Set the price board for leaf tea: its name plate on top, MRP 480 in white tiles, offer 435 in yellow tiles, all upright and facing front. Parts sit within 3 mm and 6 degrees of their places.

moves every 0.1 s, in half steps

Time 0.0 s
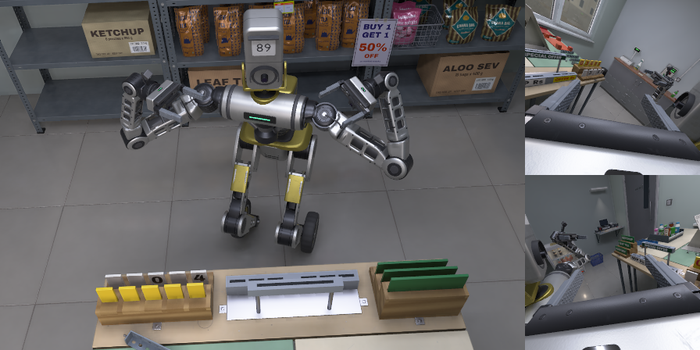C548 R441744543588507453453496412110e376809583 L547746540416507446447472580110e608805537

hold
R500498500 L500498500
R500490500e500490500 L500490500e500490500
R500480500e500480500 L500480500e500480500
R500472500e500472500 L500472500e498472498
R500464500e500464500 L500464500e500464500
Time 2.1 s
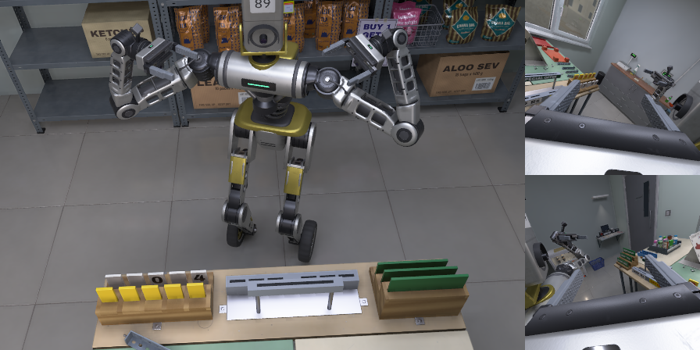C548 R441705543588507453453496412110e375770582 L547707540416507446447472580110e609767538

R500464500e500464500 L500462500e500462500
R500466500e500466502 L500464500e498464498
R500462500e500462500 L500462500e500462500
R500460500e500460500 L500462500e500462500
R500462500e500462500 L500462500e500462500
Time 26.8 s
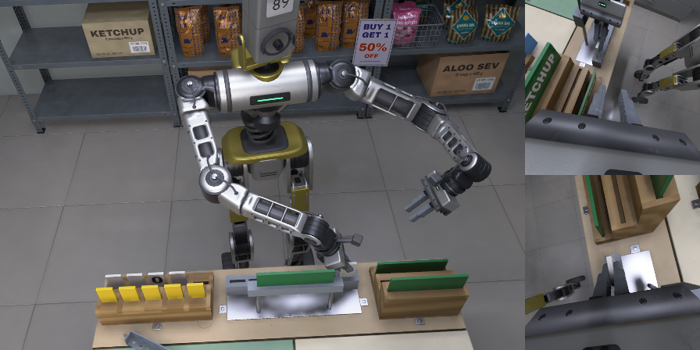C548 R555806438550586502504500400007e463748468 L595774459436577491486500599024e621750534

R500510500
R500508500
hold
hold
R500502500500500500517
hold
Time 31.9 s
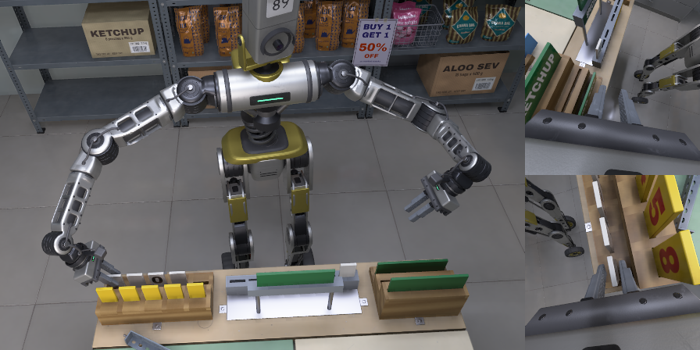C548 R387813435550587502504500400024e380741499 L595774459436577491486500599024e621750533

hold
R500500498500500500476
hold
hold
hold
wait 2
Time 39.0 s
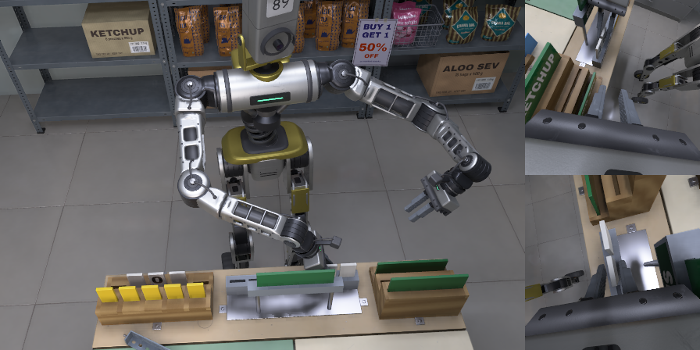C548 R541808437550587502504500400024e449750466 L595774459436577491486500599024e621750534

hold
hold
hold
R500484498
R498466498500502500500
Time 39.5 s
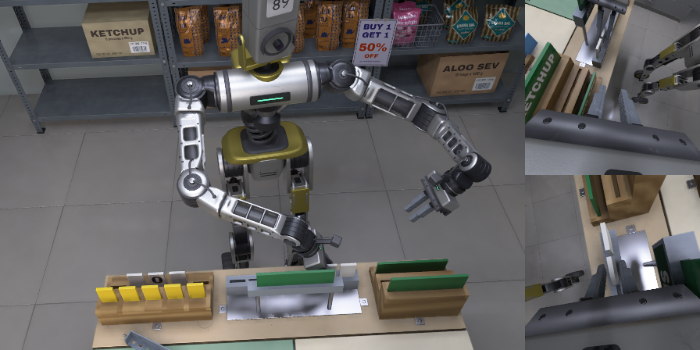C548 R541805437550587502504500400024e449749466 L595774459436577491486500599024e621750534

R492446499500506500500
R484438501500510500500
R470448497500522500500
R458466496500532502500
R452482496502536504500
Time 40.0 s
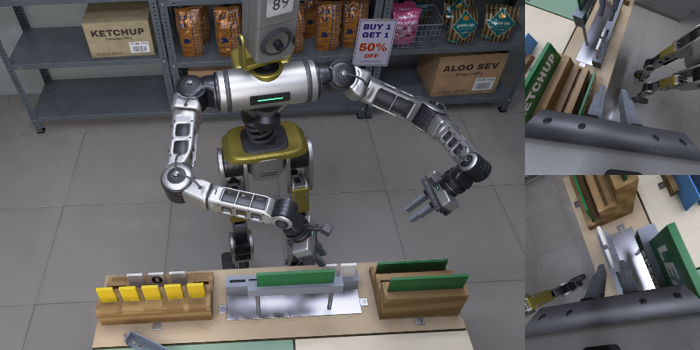C548 R534793436548587492484500401024e440741464 L595774459436577491486500599024e621750534

R452490496502538504500
R450494495502538504500
R448496495502538504500
R448500495503538506500
R448500497503538506500e470482503
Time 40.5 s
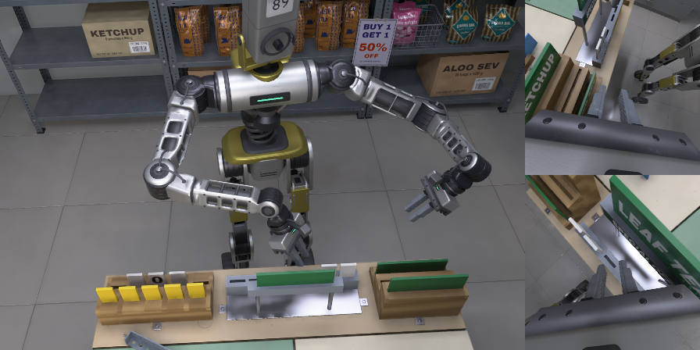C548 R520791435539589478451500413024e429738464 L595774459436577491486500599024e621750534

R448502497505538507500e474486504
R446502497505538507500
R448504497505538507500
R448504497506538505500
R448502497506538505500
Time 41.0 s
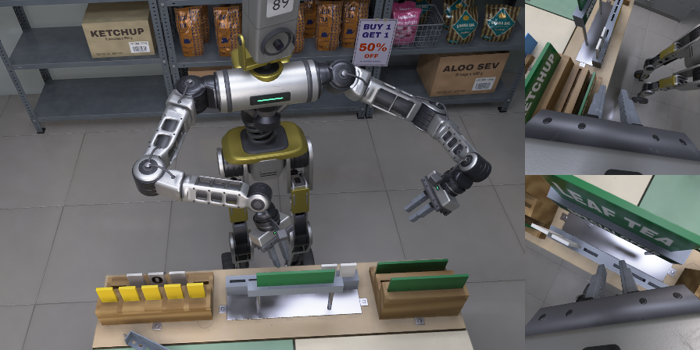C548 R505792434525592470423500436024e422736466 L595774459436577491486500599024e621750534

R448502499506538505500
R448502499506538505500
R448504499506536505500
R448504501506536503500
R448504501506538503500
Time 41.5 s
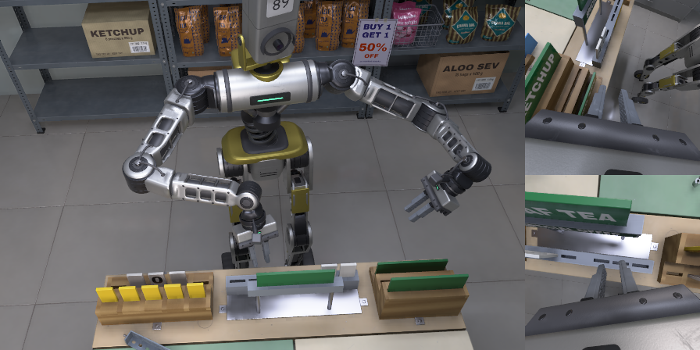C548 R491793434511594469405500467024e415736468 L595774459436577491486500599024e621750534

R448504499504538502500
R448504499502538500500
R448502499502538500500e473492512
R448502499502536500500
R450502499500536500500
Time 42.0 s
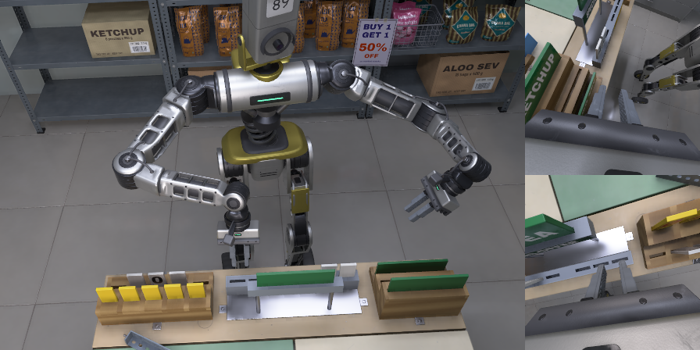C548 R476794434500595469400500503024e408735471 L595774459436577491486500599024e621750534

R450502499498538500500
R448502499498538502500
R448502499496538502500
R448502499496538502500
R448502499496538504500
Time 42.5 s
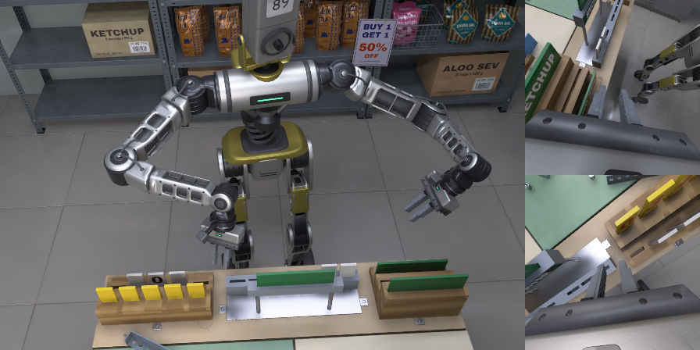C548 R462794434487594468408500538024e402736475 L595774459436577491486500599024e621750534

R448502499494536503500
R448502501494536503500
R446502501494538503500
R448502499493538505500
R448502499495538506500
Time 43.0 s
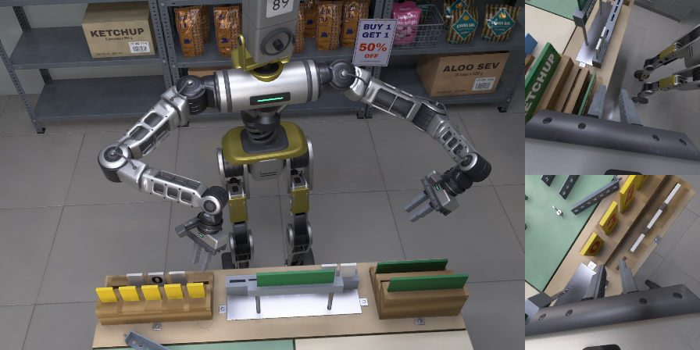C548 R448795434473591470427500568024e397736479 L595774459436577491486500599024e621750534

R448502501495538506500
R447502503495538506500
R447502503495538508500e489492507
R448502501497538508500e491492505
R448504501497536506500
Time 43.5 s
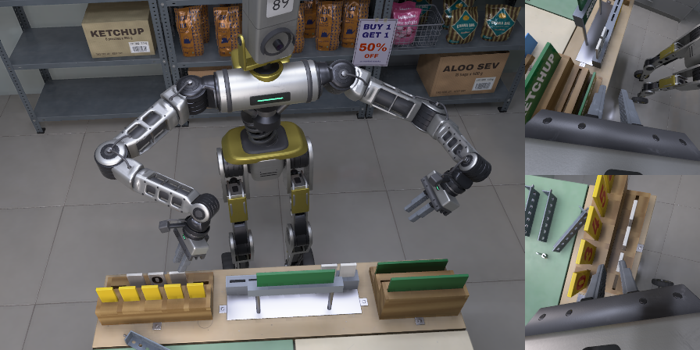C548 R433795434458588479456500590024e395736481 L595774459436577491486500599024e621750534

R449506503498536504500
R451508505498538504500
R451512504500538504500
R451520504500536504500
R453534504500530502500
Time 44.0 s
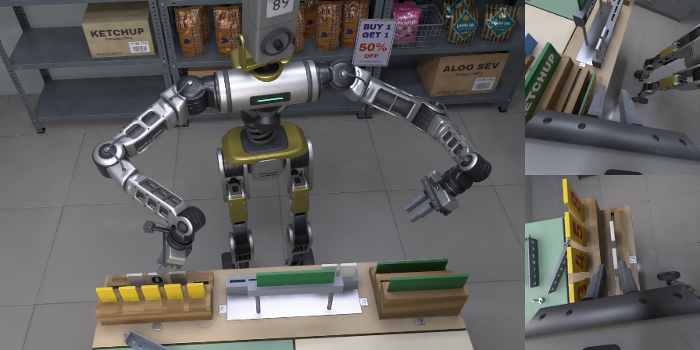C548 R420799436450587494489500599024e392737483 L595774459436577491486500599024e621750533

R457546504500522500500
R474552502500512500500
R490550501
R500542500
R502532498
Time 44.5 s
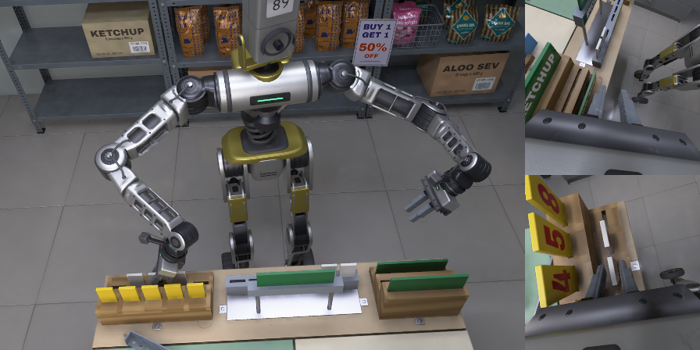C548 R415812436450587498497500600024e392742484 L595774459436577491486500599024e621750533

R502516500
hold
R500500500
hold
R500500500500500500476
hold
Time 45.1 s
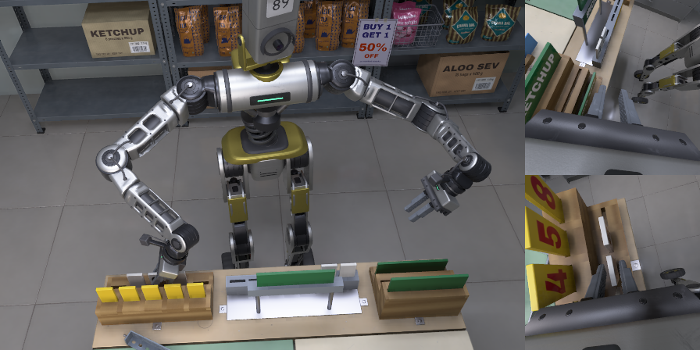C548 R415813436450587498497500600022e393743484 L595774459436577491486500599024e621750533

hold
hold
hold
hold
R500486500
R500470500
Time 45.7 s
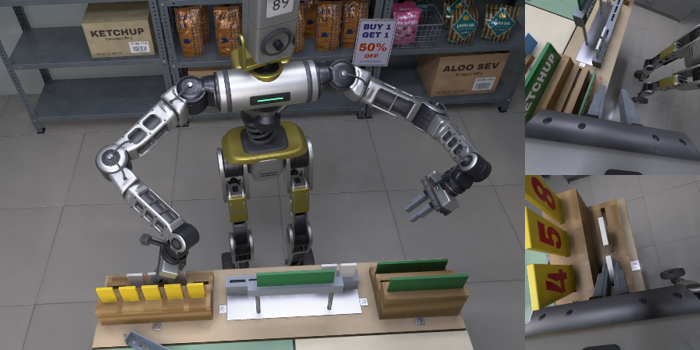C548 R415812436450587498496500600007e393742484 L595774459436577491486500599024e621750533

R500456498
R500448500500496500500
R500442498500484500500
R500440496500472500500
R502444496500466498500
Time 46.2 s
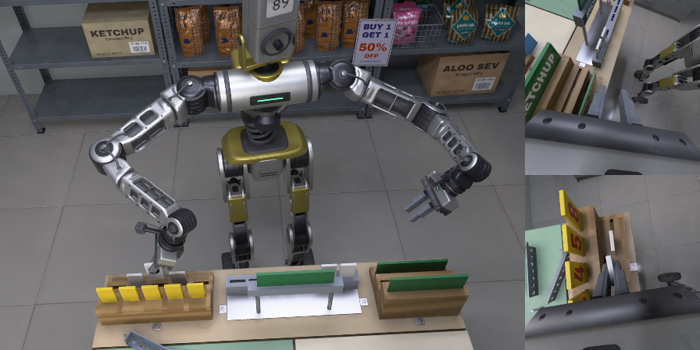C548 R415798435451587492485501599007e389737487 L595774459436577491486500599024e621750533

R506450497502464498500
R516458496502464496500e487474511
R527462494502464496500
R534468497502464496500
R540474498503464494500
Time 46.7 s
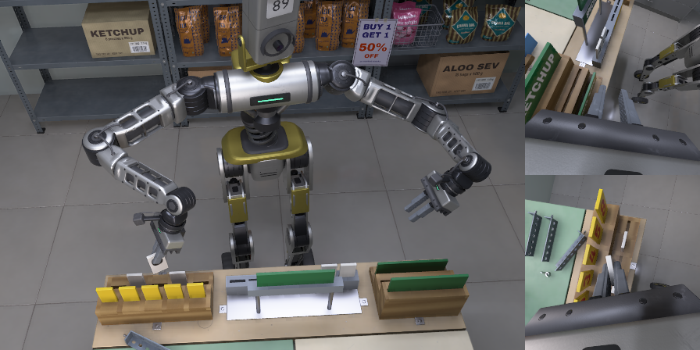C548 R421786434459588478452500588007e386731489 L595774459436577491486500599024e621750533

R545482496505464494500
R549488496505464494500
R552494499505462492500
R552498499505462494500
R552500499505464494500
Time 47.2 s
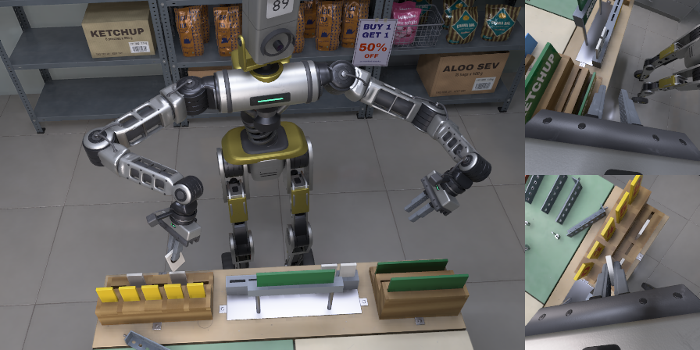C548 R434783434473591470425500566007e387731488 L595774459436577491486500599024e621750533

R552502499507464495500
R550504499506464497500
R550506499506464497500
R550506501506462497500
R550506501504462496500
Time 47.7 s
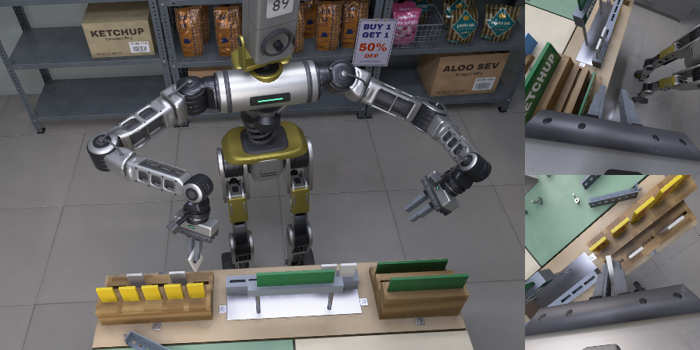C548 R448784434488594468407500536007e391731484 L595774459436577491486500599024e621750533

R550506501504464498500
R550506501504464498500
R550506501502464498500e522494482
R548504500502464500500e522496482
R550504501500462500500e520502484
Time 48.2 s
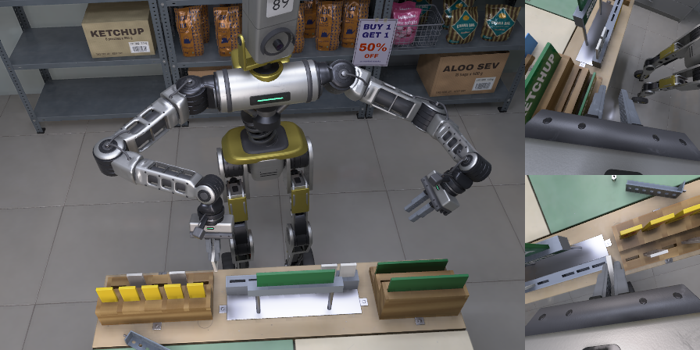C548 R462786434499595469400500502007e396731479 L595774459436577491486500599024e621750534

R550506501500462500500
R550504501498464500500
R550504501496464498500
R548506500496464498500
R550504501496464498500
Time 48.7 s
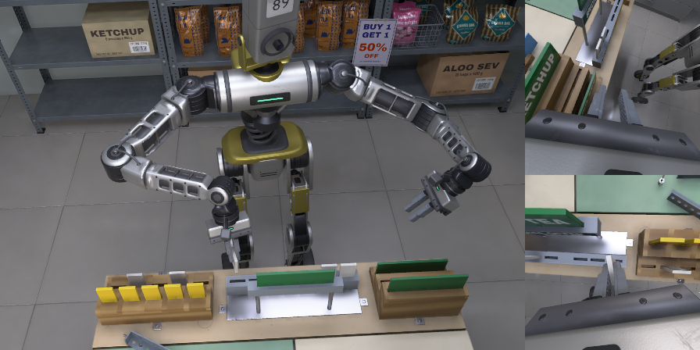C548 R475787434511594469406500467007e401733475 L595774459436577491486500599024e621750533

R550504501496464498500
R550504501494462497500
R550504501494462497500
R550504501494464495500
R552504501495464493500
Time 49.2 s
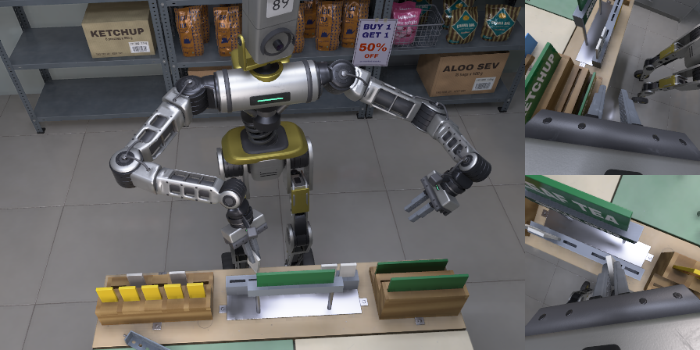C548 R489788434524593471423500437007e407735472 L595774459436577491486500599024e621750533

R552504501495464493500
R552504503495464493500e525502488
R550504503495464493500
R550504503495462493500
R550506503497462494500
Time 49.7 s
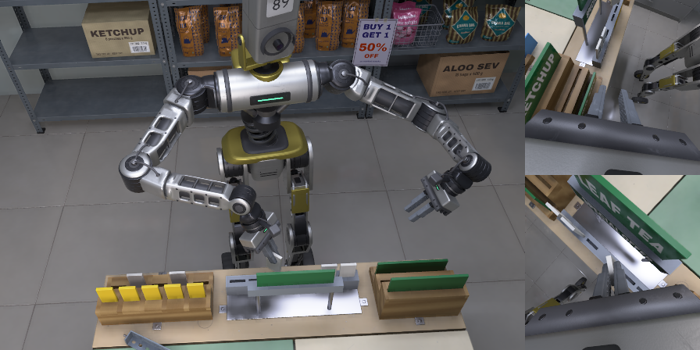C548 R504790435539589478449500414007e414737469 L595774459436577491486500599024e621750534

R548506502497464494500
R548506504496464496500
R550508505498464496500
R550510505498464496500
R548512504498462496500
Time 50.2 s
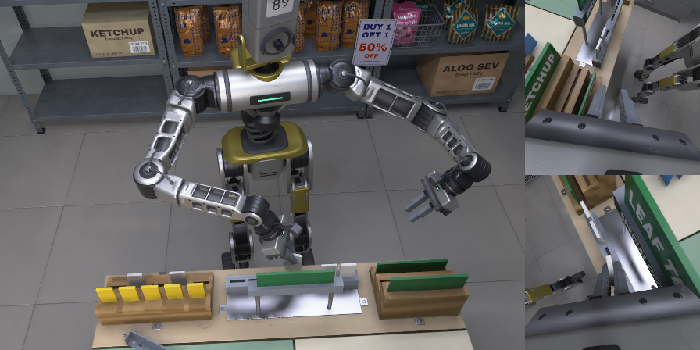C548 R517792436548587491482500402007e423740466 L595774459436577491486500599024e621750534

R546516504500464498500
R542524504500474498500
R534530503500482500500
R520530500
R508528501
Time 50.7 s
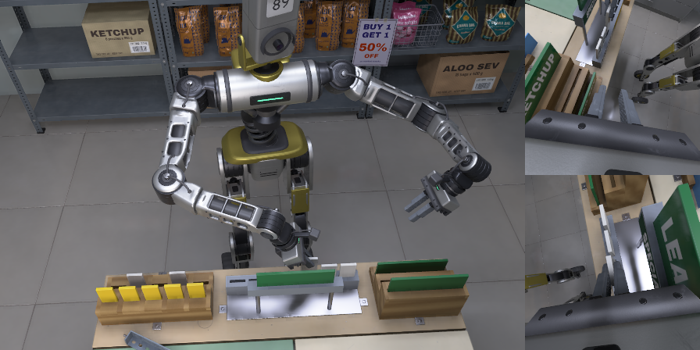C548 R527798436550587502504501400007e434744465 L595774459436577491486500599024e621750534

R502516500
hold
hold
R500500500
R500502500
R500504500
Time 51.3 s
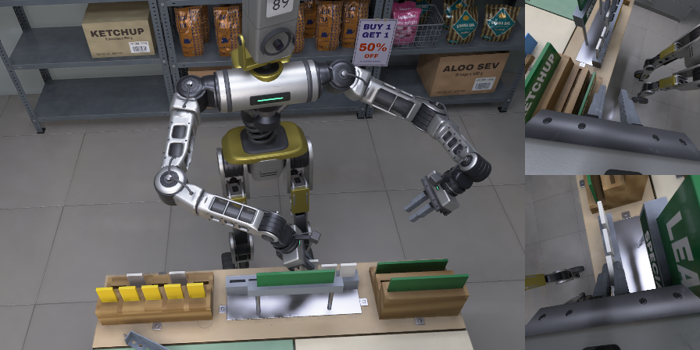C548 R527801436550587502503500400007e435745465 L595774459436577491486500599024e621750534

R500506500
R500508500
R500510500
R500512500
R500512500
